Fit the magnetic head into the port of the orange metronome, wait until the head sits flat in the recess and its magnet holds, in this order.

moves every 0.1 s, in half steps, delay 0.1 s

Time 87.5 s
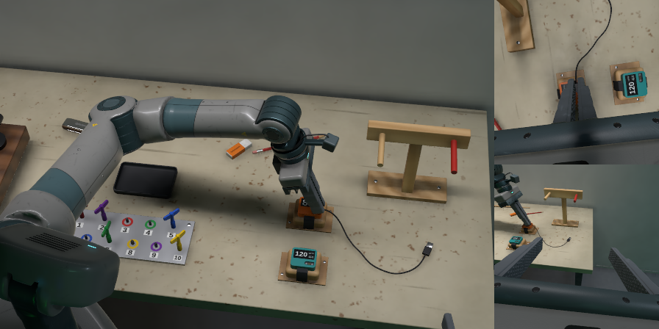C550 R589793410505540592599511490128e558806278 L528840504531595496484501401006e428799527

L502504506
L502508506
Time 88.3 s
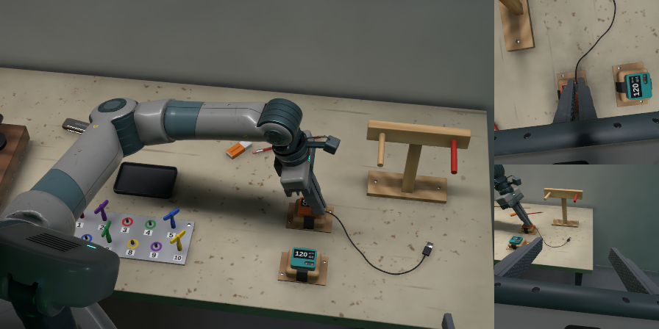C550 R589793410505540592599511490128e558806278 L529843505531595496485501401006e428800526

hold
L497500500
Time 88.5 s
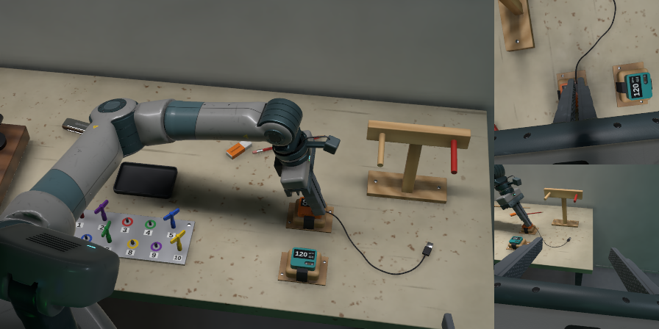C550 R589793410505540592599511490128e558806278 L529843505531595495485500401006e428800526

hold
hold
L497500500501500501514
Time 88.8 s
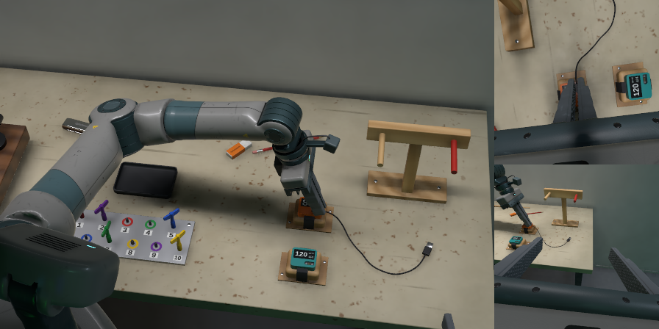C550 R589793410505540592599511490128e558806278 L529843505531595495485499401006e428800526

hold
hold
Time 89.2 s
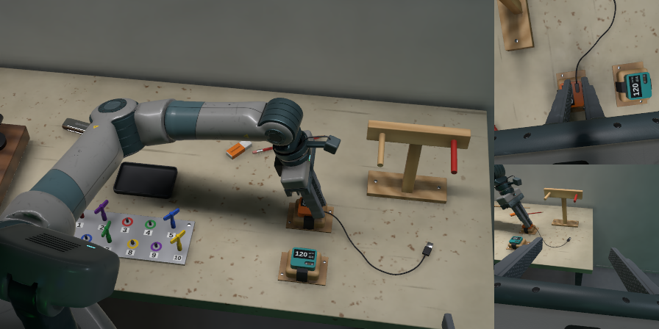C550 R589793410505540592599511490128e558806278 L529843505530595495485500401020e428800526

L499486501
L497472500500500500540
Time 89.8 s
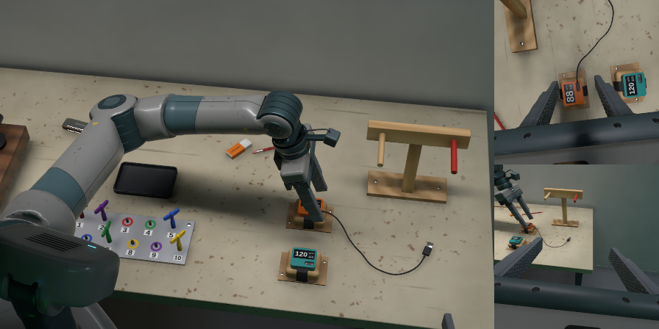C550 R589793410505540592599511490128e558806278 L529837505531595495485500401083e428797527

L486406502500500500522
L483412502
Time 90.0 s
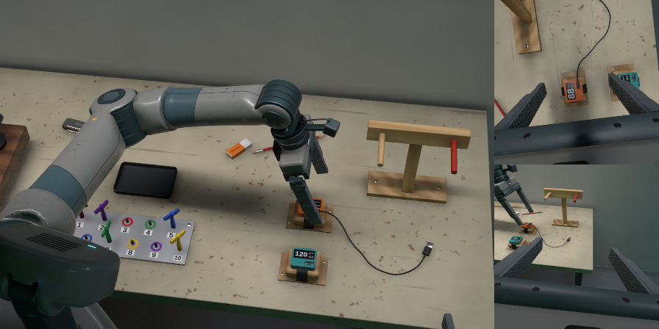C550 R589793410505540592599511490128e558806278 L528829505531595495485500401123e429793528

L483424502
L487448501
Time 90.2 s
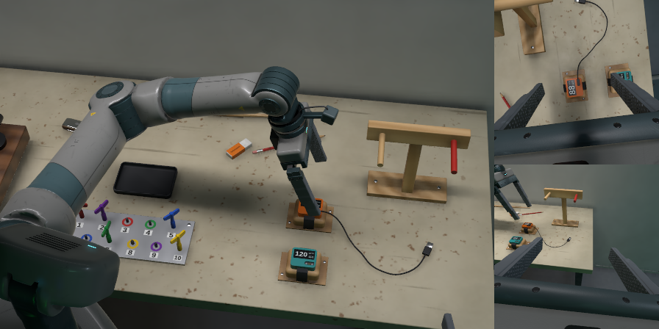C550 R589793410505540592599511490128e558806278 L527821506531595495485500401128e430789528

L492470500
hold
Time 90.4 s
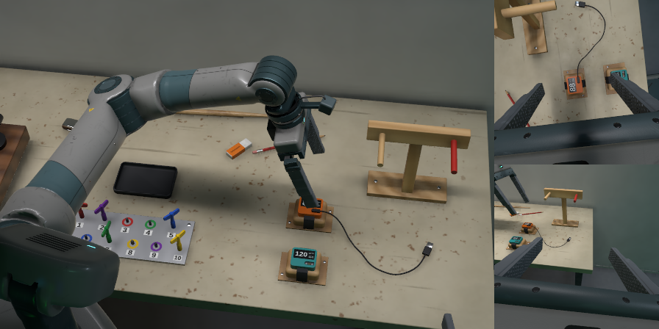C550 R589793410505540592599511490128e558806278 L526816506531595495485500401128e430786529

hold
hold
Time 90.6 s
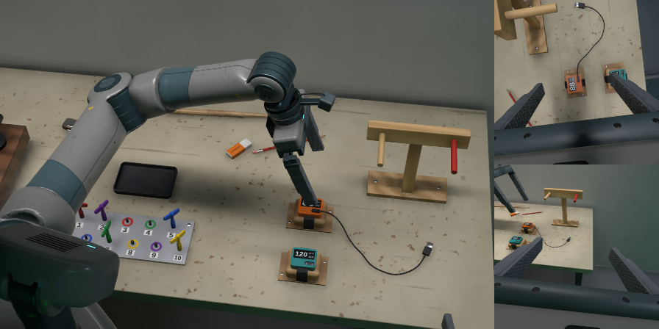C550 R589793410505540592599511490128e558806278 L526815506531595495485500401128e430786529

hold
hold
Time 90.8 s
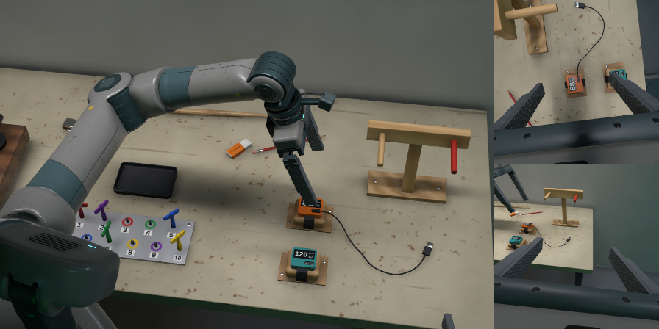C550 R589793410505540592599511490128e558806278 L526815506531595495485500401128e430786529

hold
hold
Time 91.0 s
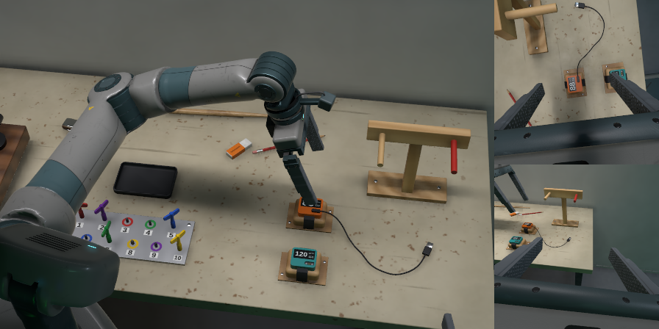C550 R589793410505540592599511490128e558806278 L526815506531595495485500401128e430786529

hold
hold
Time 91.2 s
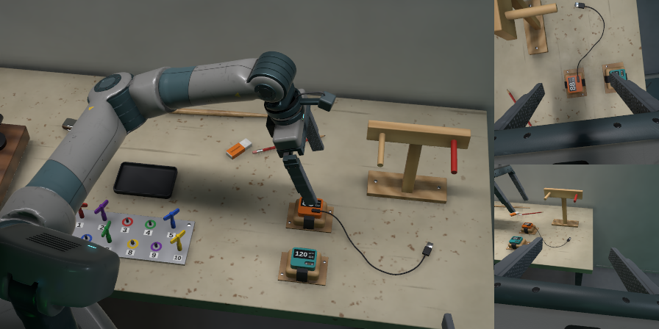C550 R589793410505540592599511490128e558806278 L526815506531595495485500401128e430786529

hold
hold
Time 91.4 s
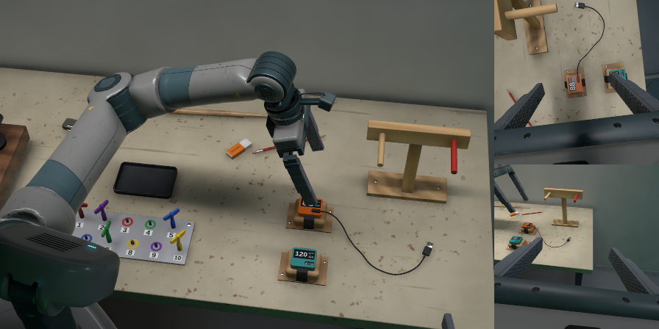C550 R589793410505540592599511490128e558806278 L526815506531595495485500401128e430786529

hold
hold
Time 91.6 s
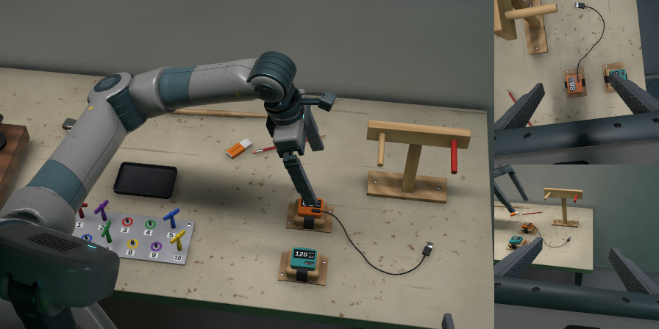C550 R589793410505540592599511490128e558806278 L526815506531595495485500401128e430786529

hold
hold
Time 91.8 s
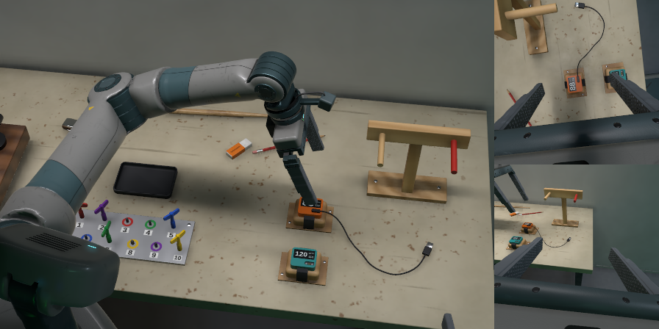C550 R589793410505540592599511490128e558806278 L526815506531595495485500401128e430786529

hold
hold
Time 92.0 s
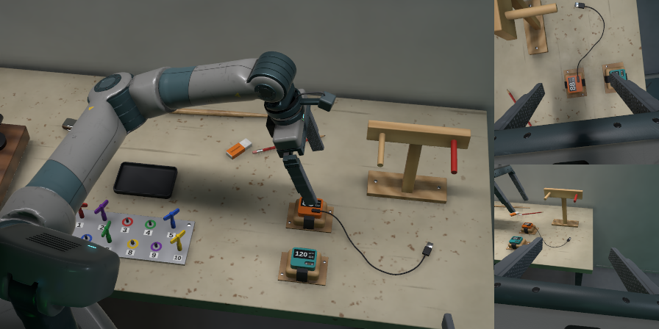C550 R589793410505540592599511490128e558806278 L526815506531595495485500401128e430786529

done
